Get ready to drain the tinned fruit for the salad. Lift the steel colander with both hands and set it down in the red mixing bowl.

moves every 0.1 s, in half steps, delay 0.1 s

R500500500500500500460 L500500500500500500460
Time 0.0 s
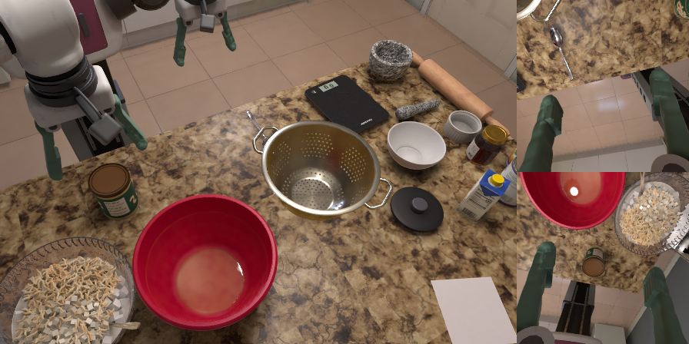C554 R448610335500600500413500451100e398574364 L474630420500600500413500451100e477554476

R507510504503498497460 L514502502498500499460
R518524510508496494460e506522489 L538502506497500497460
R532540517516496490500e508552477 L567510507491500495500
R545556523521494486460e509566473 L592520503488496492500
R552566528525492483460e510562482 L603530494485490493460
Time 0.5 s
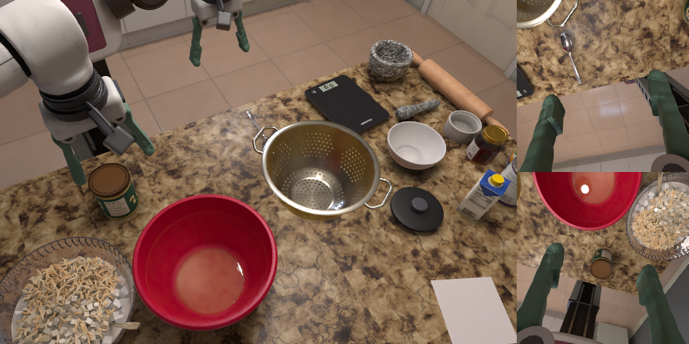C554 R452617338506599508414509449081e400580362 L484632421502600495413499451092e485561481

R553566530523494480468e512554489 L602538485483486494460
R550562533523496480500e511560493 L597542479480484496465
R546562538524494478500e511568491 L593542480480482496500
R547560543522494478500 L593544480478480495500
R546558547520496479500 L595542481478478495500e516548508
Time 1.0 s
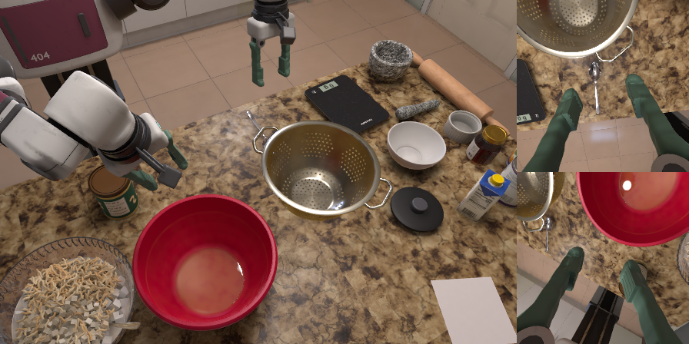C554 R466635347522593531422536449044e403596358 L511643417507597478421492440048e500586488

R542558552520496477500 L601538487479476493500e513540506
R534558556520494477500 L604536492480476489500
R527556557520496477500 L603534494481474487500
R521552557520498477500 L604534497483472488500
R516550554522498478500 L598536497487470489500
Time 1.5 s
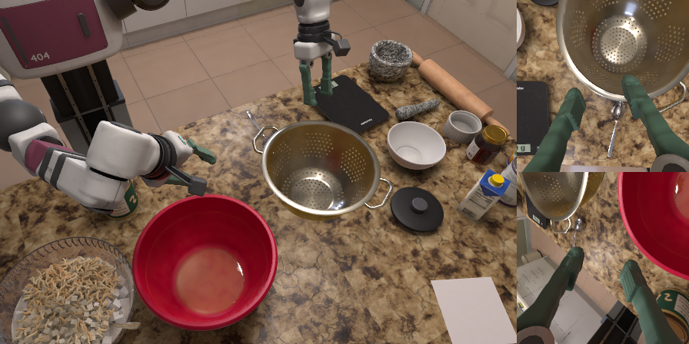C554 R476650362538579548434560455044e404622359 L539653414520591463435484426044e505604490

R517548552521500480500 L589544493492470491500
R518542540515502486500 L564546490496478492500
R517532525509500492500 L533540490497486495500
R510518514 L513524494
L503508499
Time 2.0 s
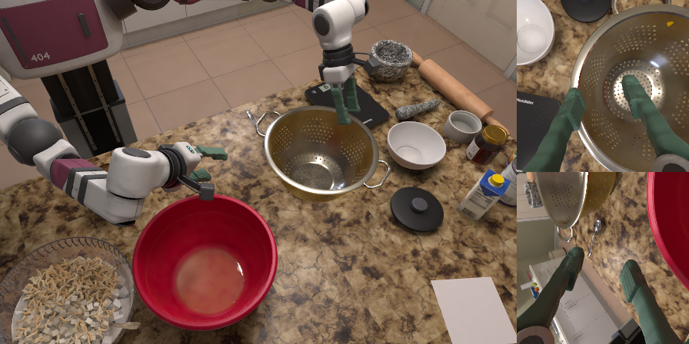C554 R481661373548565558442574465044e402640366 L556665412531588463450482415044e507623483

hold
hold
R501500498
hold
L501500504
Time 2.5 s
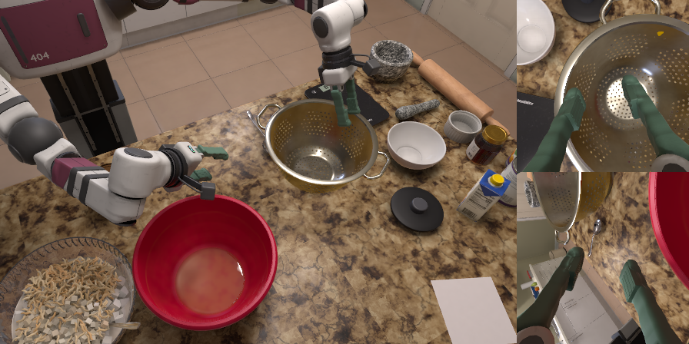C554 R481662373548566558443574464044e402639366 L556665412532587463450482415044e507624483

L503498524
L504496546
L505498561501502498500
L507504563503502499500
L504518552503502499500
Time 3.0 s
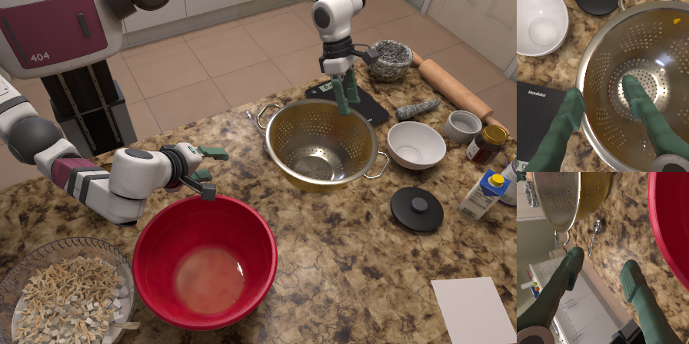C554 R481662373548566558443574464044e402639366 L557665423532587463449483416044e505616490

L501532534503504497500
L499540515
L499538502503502499486
R500500500 L499530497
L498518499
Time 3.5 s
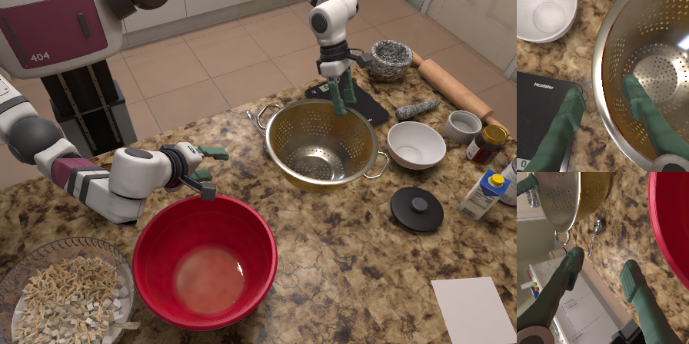C554 R481662373548566558443574464044e402639366 L557674429533588464447486417044e503615495

L498508499
hold
hold
L498500499500500500470
hold
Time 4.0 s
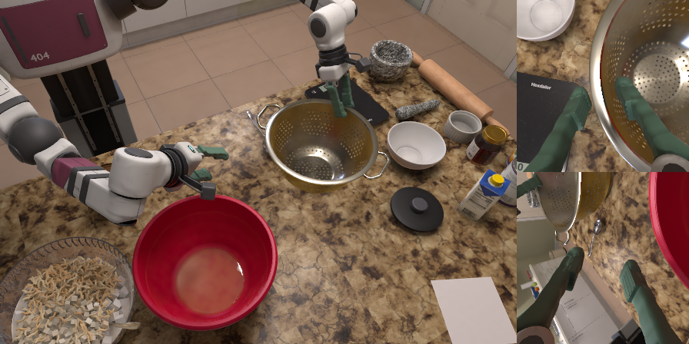C554 R481662373548566558443574464044e402639366 L557675429533588464447486417029e503618494

hold
hold
hold
hold
hold
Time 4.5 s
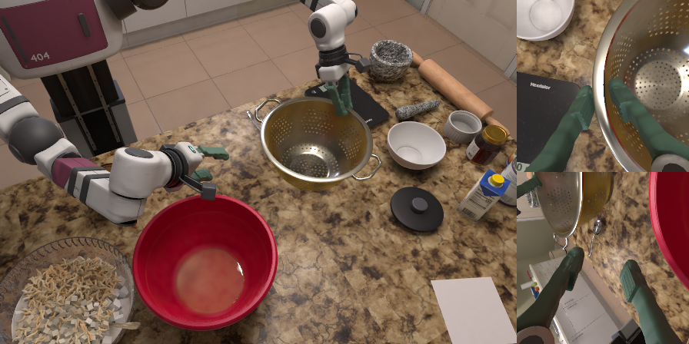C554 R481662373548566558443574464044e402639366 L557675428533588464447486416015e503618494

hold
hold
hold
L491498495501504498500
L480498489501506498500
L467500479501508498500
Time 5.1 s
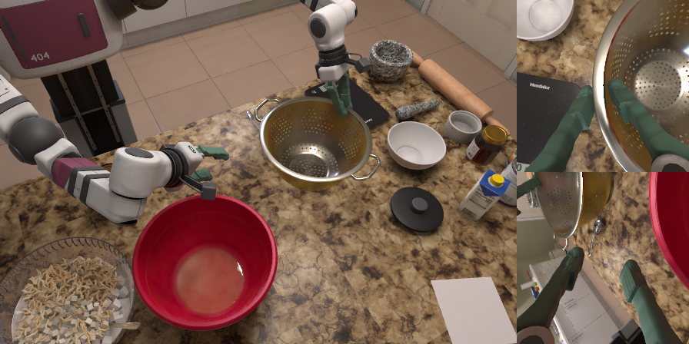C554 R482662373548566558443574464044e402639366 L556675428532587464446486417014e503618495

L456500469503512499500
L449500464502514501500
L445500461500514500500
L447500462500514500500
L452498467500512500500
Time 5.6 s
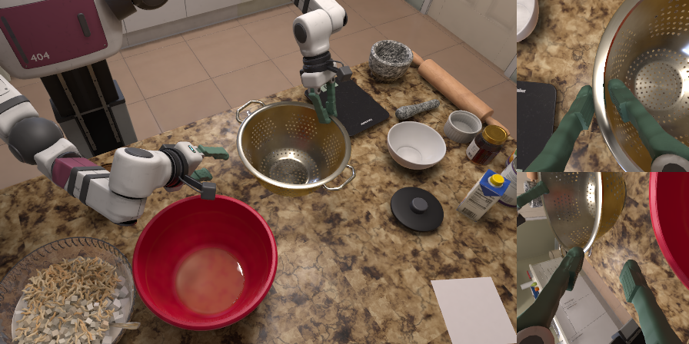C554 R482662373548566558443574464044e402639366 L545675420529588461438486423015e503618494

L462498475500510500500
L476500484
L488500492
hold
hold
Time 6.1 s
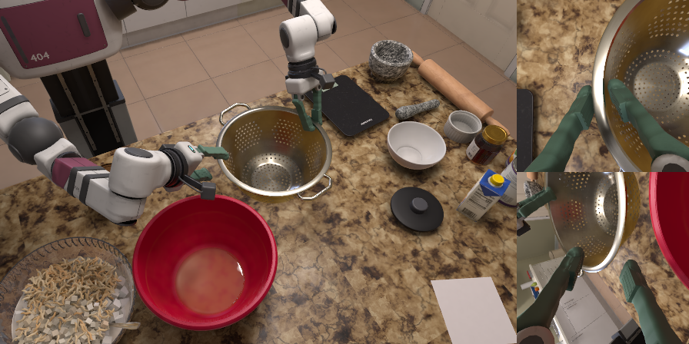C554 R481662373548566558443574464044e402639366 L536675414526587459433486427014e504621493

R495514509
R494530519502498501500
R501538523503496503500 L499500502501502498500
R509538524
R516534522501498503500
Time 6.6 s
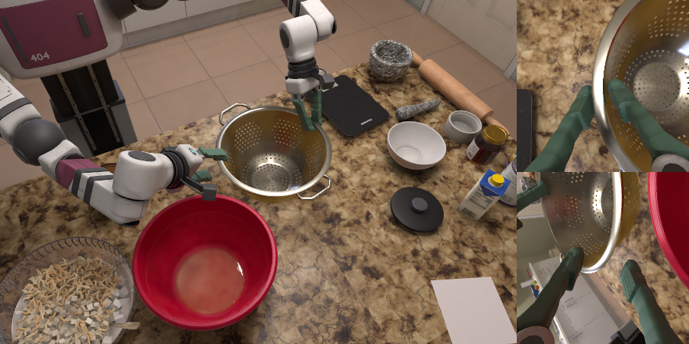C554 R481667377547565560442574465044e402643368 L536675414526587459432486428014e504621493

R518530516499498502486
R516520509 L500500500
R511512506
R505506504
hold
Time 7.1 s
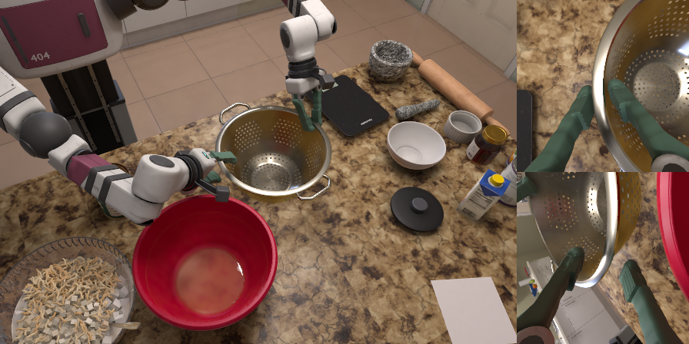C554 R485674381545566561442573464041e405640370 L536675414525587458432485428014e503621493

hold
R501500498500500500470
hold
hold
hold
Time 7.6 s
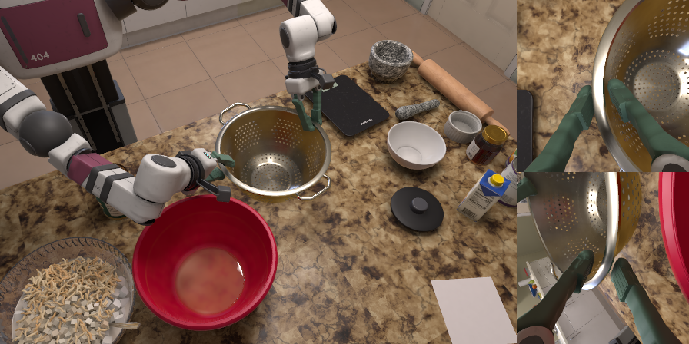C554 R486674381545566560442573464018e406639370 L536675414525587458432485428014e504621493

hold
hold
hold
hold
R498500499
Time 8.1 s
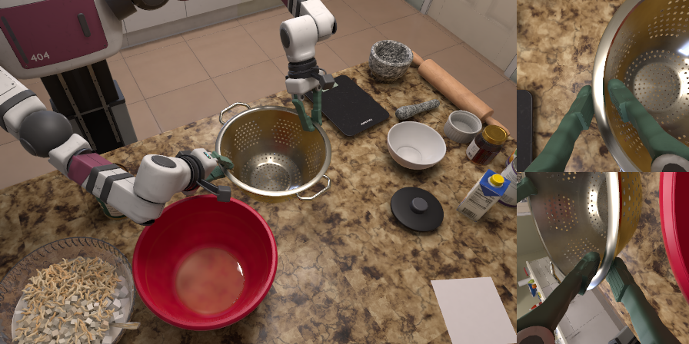C554 R486674381545566561443573463010e406639370 L536675414525587458432485428014e504621493

hold
hold
R498486499501502503500 L500486500
R498470499 L500470500
R497446497 L500446500
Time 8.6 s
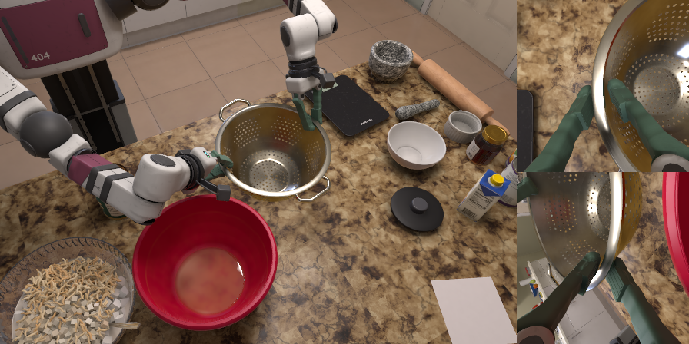C554 R486672381545565561442574464009e405640370 L536673414525588459432485428014e504620493

R495424496 L497424497
R492408493 L496408494
R489402488499502502500 L494402487501502498500
R487414483 L492416480e499464485
R484430478499502502500 L490430473501504496500
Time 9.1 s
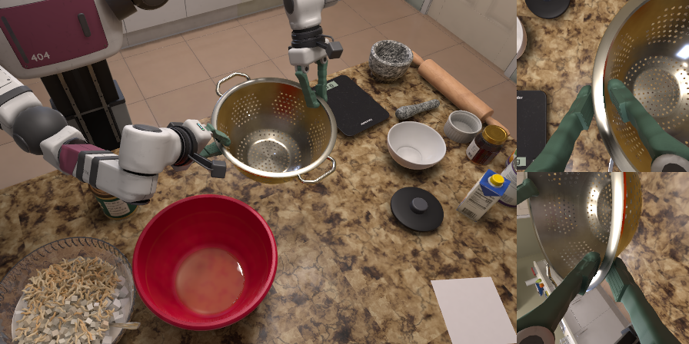C554 R484651379546565560442574465009e406634368 L535652412524588459432485428014e503598491

R485440476499504502500 L491440470
R478448465499504502500 L487450456501506498500
R470454452497506501500 L480454439500508500500
R459464438499508502500 L473464422501510498500
R452474427499508502500 L467474409501510498500
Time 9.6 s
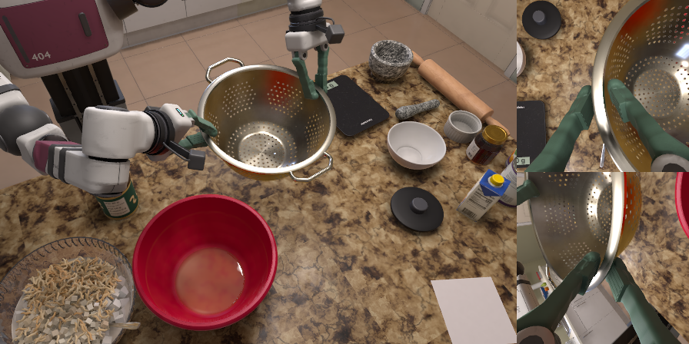C554 R479636370549565557440573468009e404627361 L531637400522588457428485432014e510613478

R448484422499510502500 L462482403501512496500
R447490424499510502500 L462488403501512496500
R450496427499510504500 L464494406499512497500
R450498429499510504500 L465498408499512497500
R452502429499510504500 L463500408499512497500
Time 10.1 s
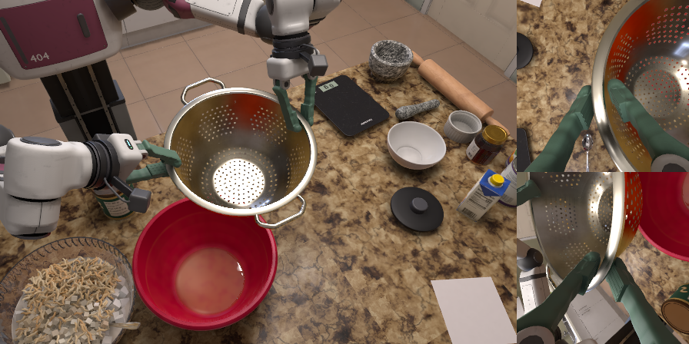C554 R466632349556564553438574475009e394626351 L521634373517588456422485440014e510625444

R452504427498510506500 L464502406499512497500
R452508427496510505500 L464508406499512497500
R454512430496510507500 L466518406498510499500
R461532441497508509500 L471540423497510501500
R471556459497506509500 L478568444495508503500
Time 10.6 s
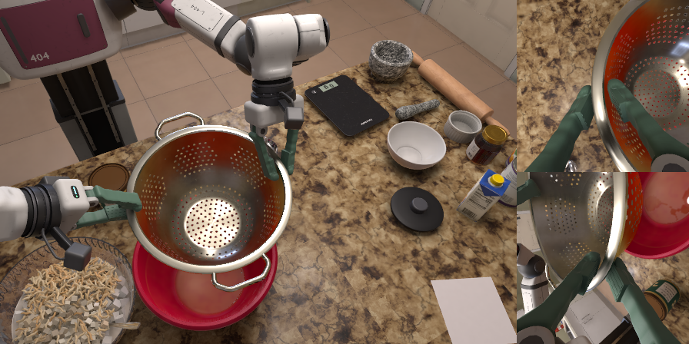C554 R454635329560565547435573481009e384622343 L511637347511588454416484448013e500627419

R482578477495504509500 L490586467
R493588489 L498594487498502499500
R497584497 L501588496
R497574501498502506500 L502576501
R497562503 L501562503
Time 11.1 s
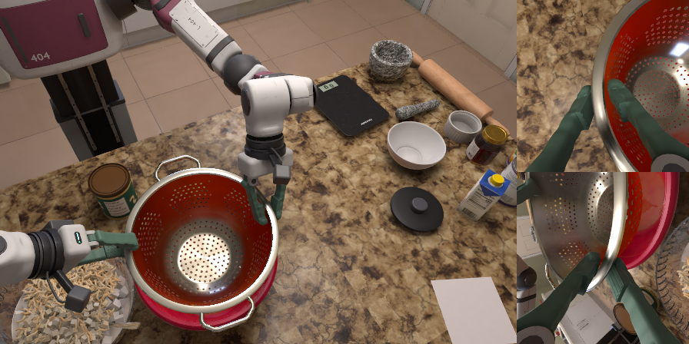C554 R451656323559567544432571482009e380629343 L508660340508588452415481451013e494640418

R497552501 L501552503
R497542501 L503542503
R499536502 L503536503
R499526502 L503526503
R499518502 L503518503
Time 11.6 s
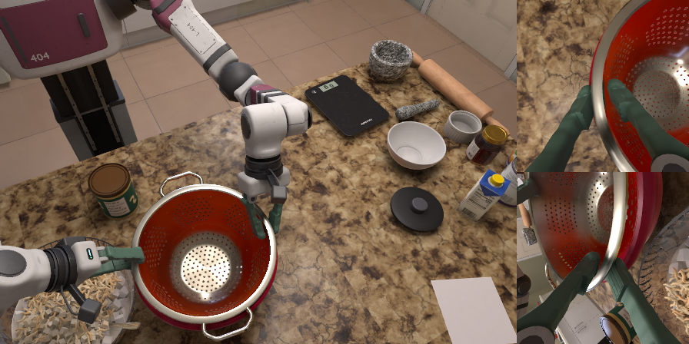C554 R450668324559567544432571482009e380635345 L508672340508587452415481451013e491647420

hold
R498506499 L501512503
hold
hold
R501500498500500500500 L501502498500500500500
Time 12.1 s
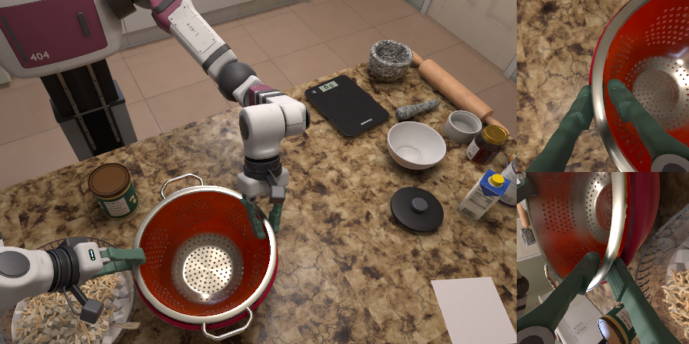C554 R450670324559568544432571482009e380635345 L508673340509587452415482451013e491648420

hold
hold
hold
hold
R500500500500500500500 L500500500500500500500
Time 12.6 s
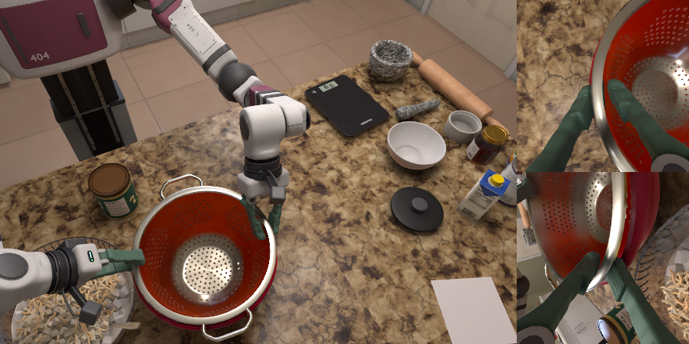C554 R450670324560567544433572483009e379636345 L508672340509587452415481451013e491648420

hold
R500500500499500502500
hold
R500498500499500504510 L500500500501500498515
R500500500499500502507
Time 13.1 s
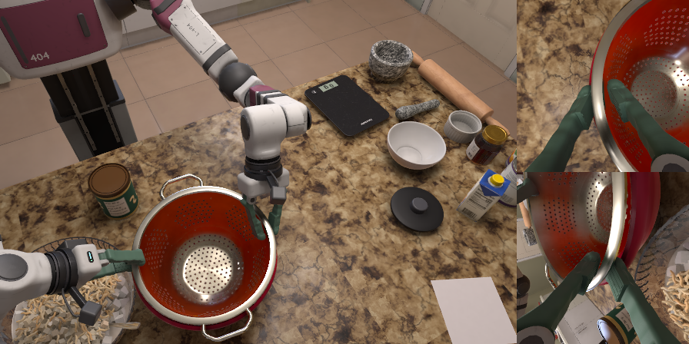C554 R450670324560566544433572483009e379636345 L508672340508587452415480451013e491648420

hold
hold
hold
hold
hold
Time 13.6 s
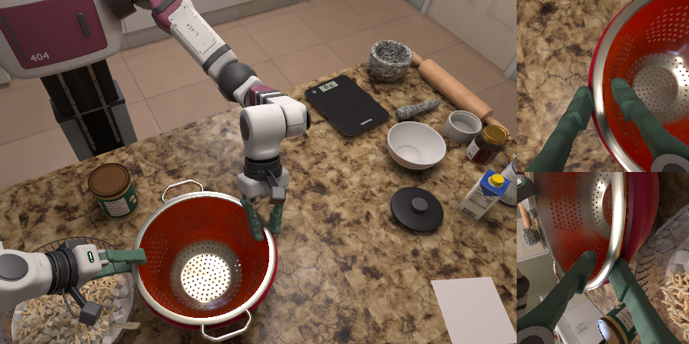C554 R450670324560567544433572483016e379636345 L508672340508587452415481451026e491648420

hold
R500500500500500500509 L500502500500500500506
R496496499499500502500 L501500503
R490490499498500506518 L504496506500500500508
R482480498498498506500 L508480507
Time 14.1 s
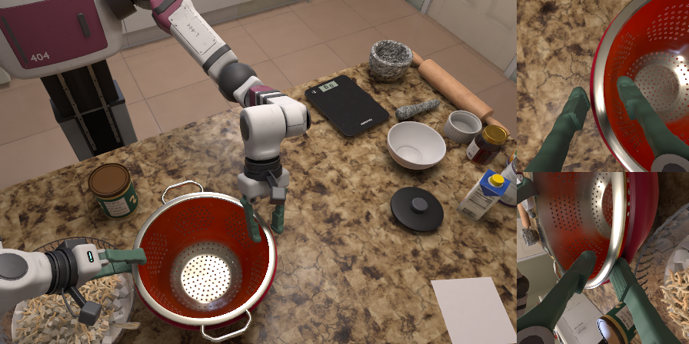C554 R450670323559568544432571482022e379636345 L508672340509587452415481451035e491648420

R472468495499498502525 L508460507500500500512
R463450492 L508440507
R455434489500500500518 L511426506500500500515
R455422489 L511422506
R459418491 L511426506
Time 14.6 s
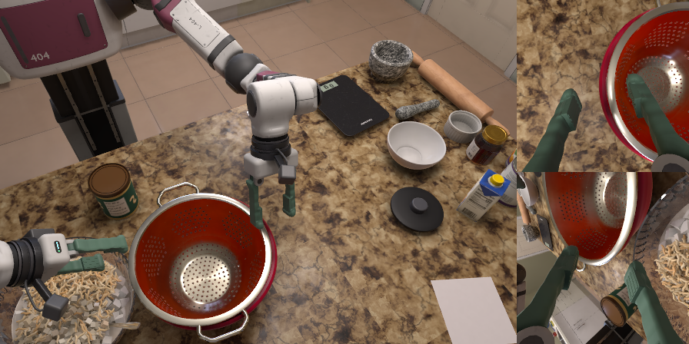C554 R441657321558569543430569481059e374635342 L511658342509587452415481451058e495641420

R469430492 L509440505
R482452496 L508458503
R492474499 L506478502
R498490499
hold
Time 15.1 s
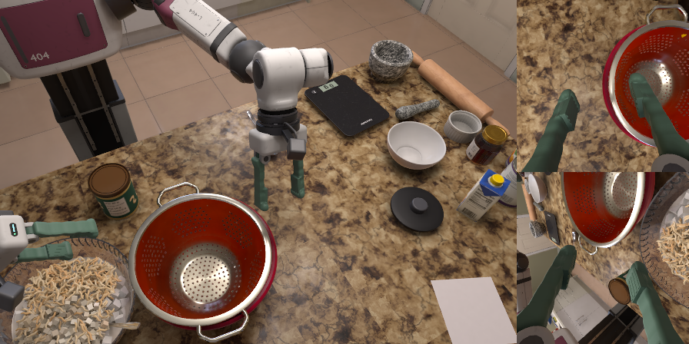C554 R434643320557569543430569481060e370629339 L513646343509587452415481451059e497631418

R500500500
hold
hold
hold
L500498500
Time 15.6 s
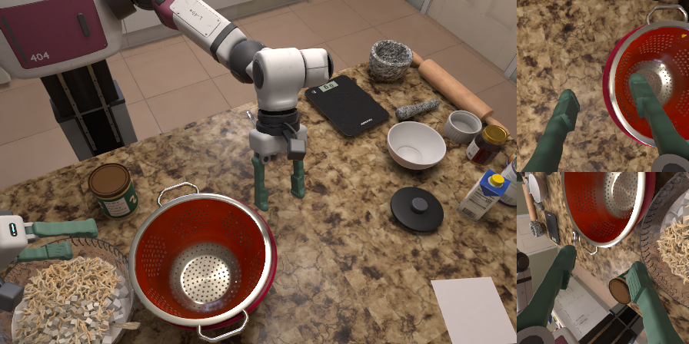C554 R435643320558569544431569481060e370628339 L513646343509587452415481451059e497631418

hold
hold
hold
hold
hold
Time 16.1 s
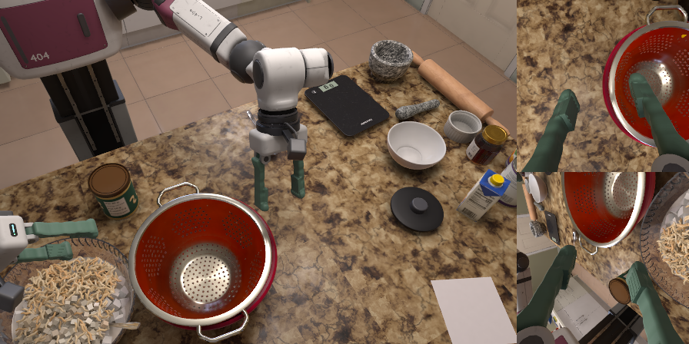C554 R435643320558569544431569481060e370628339 L513646343509587452415481451059e497631418

hold
hold
hold
hold
hold
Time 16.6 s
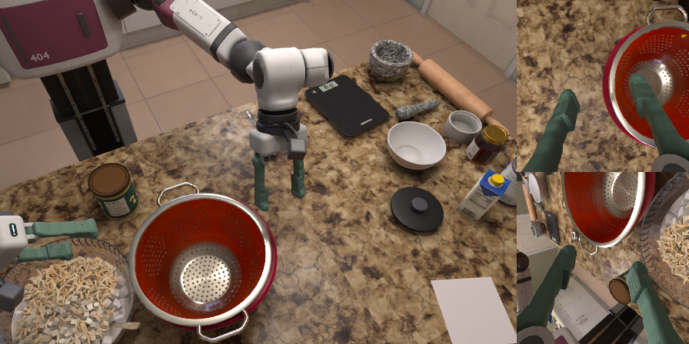C554 R435643320558569544431569481060e370628339 L513646343509587452415481451059e497631418

hold
hold
hold
hold
hold
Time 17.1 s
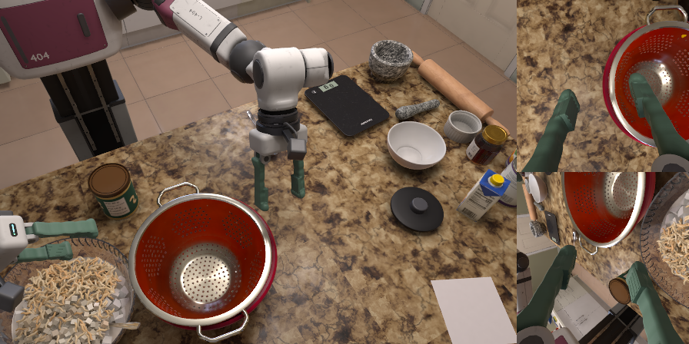C554 R435643320558569544431569481060e370628339 L513646343509587452415481451059e497631418

hold
hold
hold
hold
